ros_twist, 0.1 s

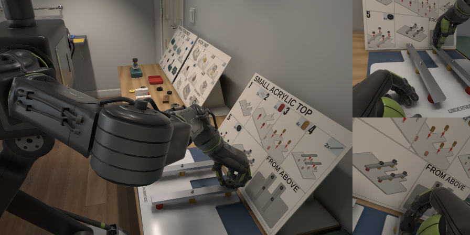R 499 -252 58, 1 0 -100, 96 -27 0, 20, tips 16 30 124, 24 64 125, 6 64 125, -10 43 56, -22 42 51. L 288 -82 28, 1 -71 -70, -100 0 -1, 20, tips 15 -29 124, 24 -64 125, 6 -65 125, -10 -40 66, -21 -39 60. Base. Camera 232 -746 544, 21 86 -47, 97 -23 0

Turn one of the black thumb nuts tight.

right_twist: {linear: {x: 0.002, y: 0.005, z: -0.006}, angular: {x: 0.02, y: 0.03, z: -2.03}}
right_gripper: {position: 0.005}
right_thumb: {thumb_x: 0.000, thumb_y: 0.000, thumb_z: 0.000}
right_index: {index_x: 0.000, index_y: 0.000, index_z: 0.000}
right_middle: {middle_x: 0.000, middle_y: 0.000, middle_z: 0.000}
right_ring: {ring_x: 0.000, ring_y: 0.000, ring_z: 0.000}
right_little: {little_x: 0.000, little_y: 0.000, little_z: 0.000}
left_twist: {linear: {x: 0.000, y: 0.000, z: 0.000}, angular: {x: 0.00, y: 0.00, z: 0.00}}
left_gripper: {position: 0.023}
left_thumb: {thumb_x: 0.000, thumb_y: 0.000, thumb_z: 0.000}
left_index: {index_x: 0.000, index_y: 0.000, index_z: 0.000}
left_middle: {middle_x: 0.000, middle_y: 0.000, middle_z: 0.000}
left_ring: {ring_x: 0.000, ring_y: 0.000, ring_z: 0.000}
left_little: {little_x: 0.000, little_y: 0.000, little_z: 0.000}
cmd_vel: {linear: {x: 0.000, y: 0.000}, angular: {z: 0.00}}
